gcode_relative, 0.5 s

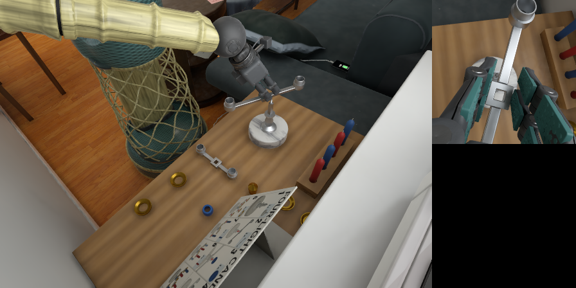R 741 128 234, 16 49 -86, 95 -30 0, 29. Base. Camera 1131 -319 752, -51 32 -80, 62 78 -9

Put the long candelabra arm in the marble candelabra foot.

G91 G1 X-4.4 Y29.3 Z-15.7 A0.0 B0.0 C15.9 S20.2
